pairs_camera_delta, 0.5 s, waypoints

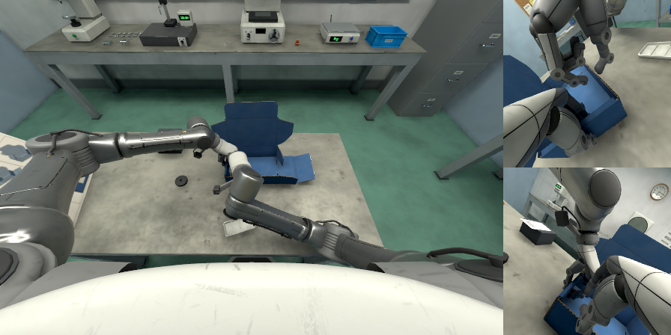R -69 7 680, -9 31 95, -19 -94 28, 10, tips 16 28 122, 19 63 124, 6 46 80, -11 43 71. L -103 -8 777, -9 54 84, -100 -7 -7, 6, tips 16 -37 134, 25 -59 134, 6 -59 133, -11 -46 58. Base. Head 0 56. Camera 677, 0 -56 -83

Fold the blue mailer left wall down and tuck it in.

R: position x=-34 y=-1 z=+28 rotation rx=+0.5 ry=-0.8 rz=-2.6 grip=-10 thumb thumb_x=+1 thumb_y=+4 thumb_z=-1 index index_x=+1 index_y=-10 index_z=-3 middle middle_x=+0 middle_y=+1 middle_z=-1 ring ring_x=+0 ring_y=+0 ring_z=-1 | L: position x=-1 y=+6 z=+7 rotation rx=-0.7 ry=+0.1 rz=-0.3 grip=-6 thumb thumb_x=+1 thumb_y=-13 thumb_z=-4 index index_x=+0 index_y=+2 index_z=-1 middle middle_x=+0 middle_y=+1 middle_z=+0 ring ring_x=+0 ring_y=+0 ring_z=+2 | base forward=+0 left=+0 turn_left=+0.0
